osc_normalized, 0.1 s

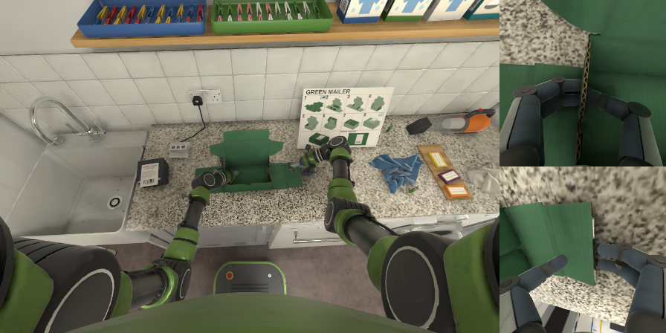R 568 -235 23, -2 28 -96, 6 -96 -28, 39, tips 0 -29 130, 12 27 130, -12 28 130. L 583 114 11, 64 5 -77, 6 -100 -1, 0, tips 0 6 127, 12 -8 129, -12 -9 128. Base. Head 0 60. Camera 96 -2 895, 50 0 -87, 0 -100 0

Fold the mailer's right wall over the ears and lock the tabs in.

[-0.004, 0.038, -0.006, 0.000, 0.000, 0.000, 0.38, 0.000, 0.000, 0.000, 0.000, 0.000, 0.000, 0.000, 0.000, 0.000, 0.000, 0.000, 0.000, 0.000, 0.000, 0.000, 0.99, 0.000, 0.000, 0.000, 0.000, 0.000, 0.000, 0.000, 0.000, 0.000, 0.000, 0.000, 0.000, 0.000, 0.000]
